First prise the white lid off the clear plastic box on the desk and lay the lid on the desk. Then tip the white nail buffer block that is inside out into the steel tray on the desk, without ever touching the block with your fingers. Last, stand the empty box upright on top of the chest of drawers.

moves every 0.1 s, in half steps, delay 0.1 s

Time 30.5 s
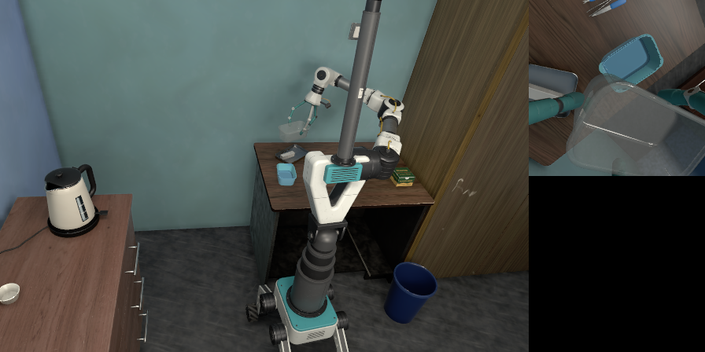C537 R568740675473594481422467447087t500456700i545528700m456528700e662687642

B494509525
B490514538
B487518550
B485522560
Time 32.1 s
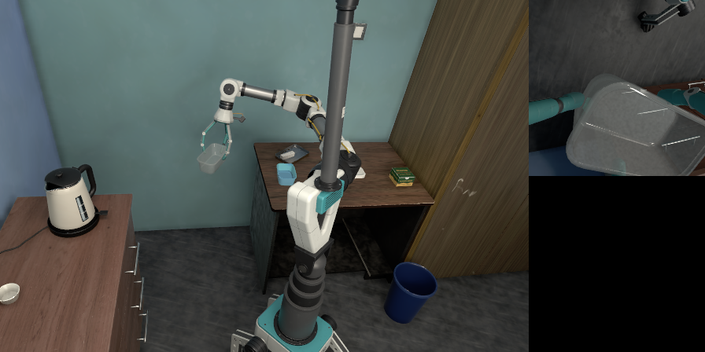C537 R469740601489595470466468411087t500456700i545528700m456528700e566687628

B504506512
B507513524
B510520536
B513525547
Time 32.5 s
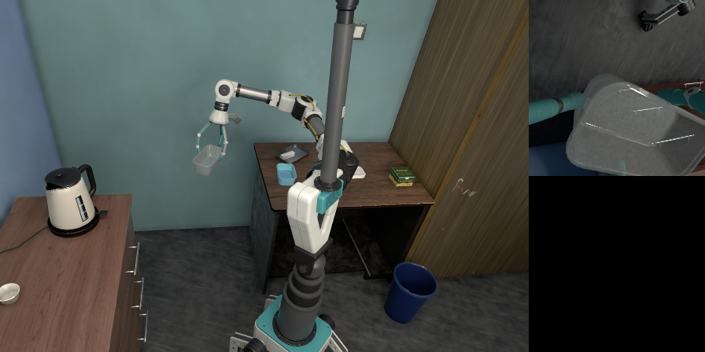C537 R458740593490594468473467410087t500456700i545528700m456528700e551687625

B516530556
B517533563
B518536569
B519537574
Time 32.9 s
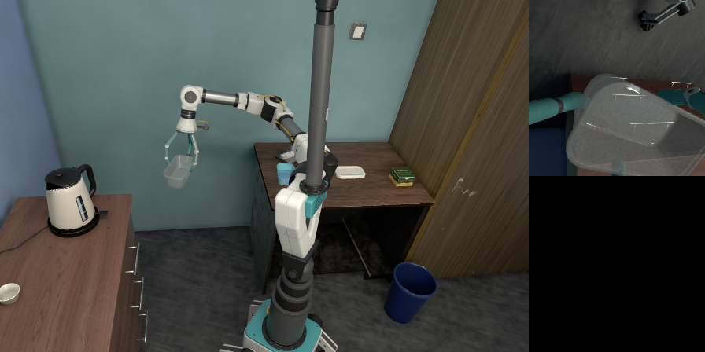C537 R429740565496595468487467406087t500456700i545528700m456528700e511687611

B520539577
B520539578
B520539576
B519538573
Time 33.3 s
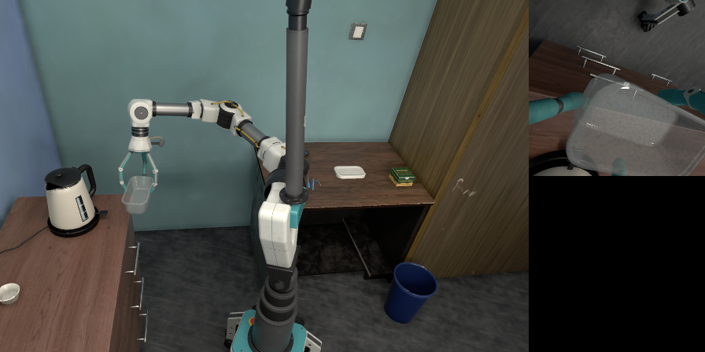C537 R395740515505595468512467406087t500456700i545528700m456528700e467687584

B517535568
B516531561
B514527552
B511522543
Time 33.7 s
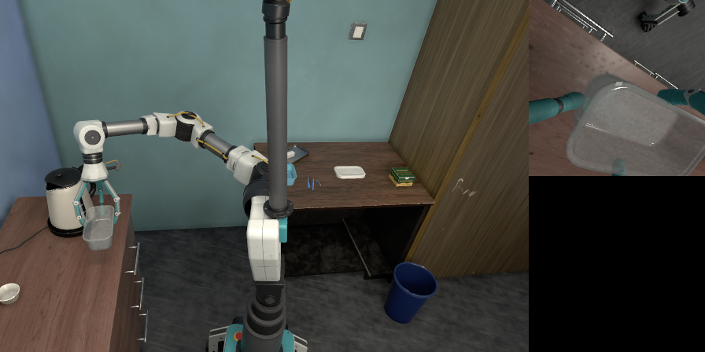C537 R381740478510595469528468410087t500456700i545528700m456528700e437687556

B508516532
B506510521
B503504509
hold
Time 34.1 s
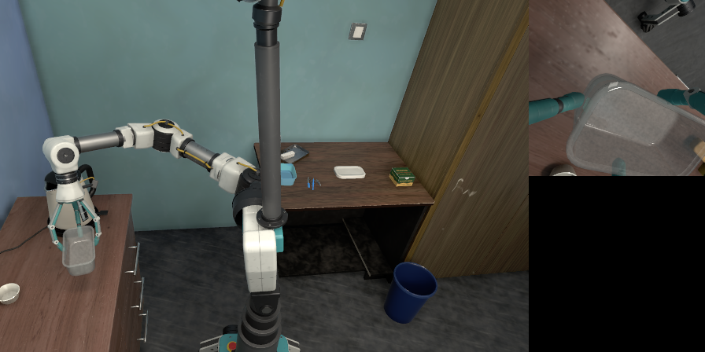C537 R376740458512595470536468412087t500456700i545528700m456528700e428687544

hold
hold
hold
hold
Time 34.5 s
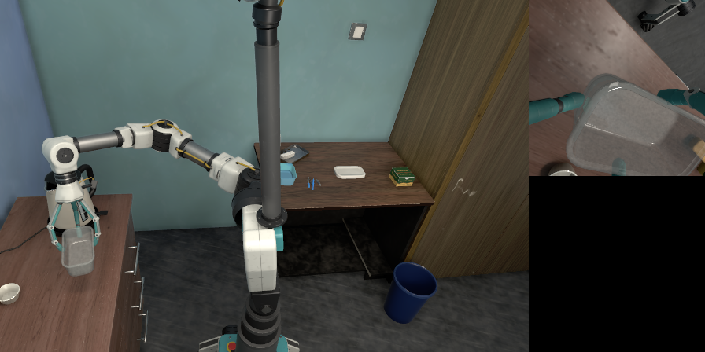C537 R376740460512594470536467412087t500456700i545528700m456528700e428687545

hold
hold
hold
hold
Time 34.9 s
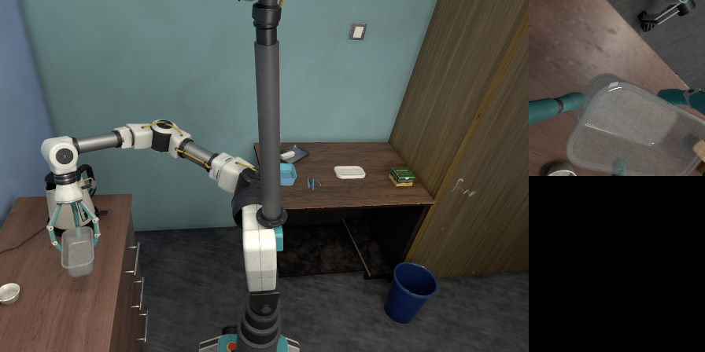C537 R376740459512595470536467412087t500456700i545528700m456528700e428687544

R496524487500502500500
R490552474500506500500
R485576465500506500500
R482580463500508500500
R483580465500508500500
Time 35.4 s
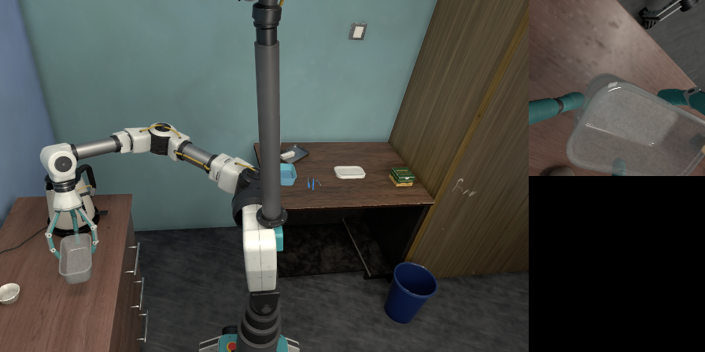C537 R373751454512595469533467411087t500456700i545528700m456528700e426692541

R485574467500508500500
R490552476
hold
hold
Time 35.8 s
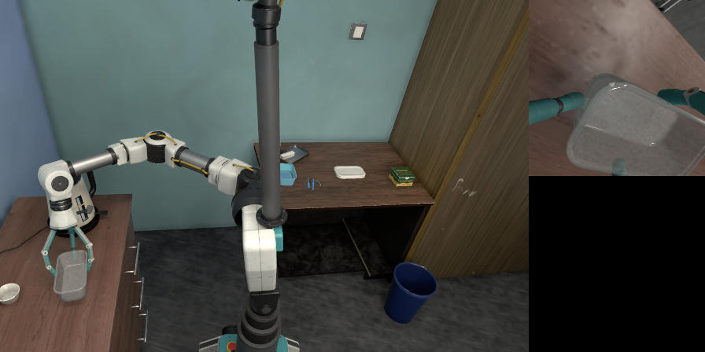C537 R371761450511594469529467410087t500456700i545528700m456528700e424697538

R502498498500500502500
hold
hold
R503512496
